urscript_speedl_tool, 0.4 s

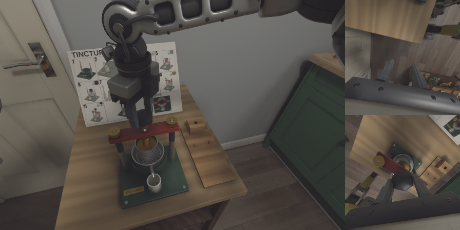R -75 280 301, -1 100 0, 46 0 89, 51. L -360 300 162, 0 100 -1, 26 -1 -97, 44. Base. Camera 1317, 0 68 73, 100 0 0

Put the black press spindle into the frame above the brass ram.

speedl(in_tool([-0.001, -0.001, 0.001, -0.01, 0.00, 2.05]), a=5) # right
rq_move(156) # right
speedl(in_tool([0.000, 0.000, 0.000, 0.00, 0.00, 0.00]), a=5) # left
rq_move(153) # left
set_base([0.000, 0.000, 0.000])
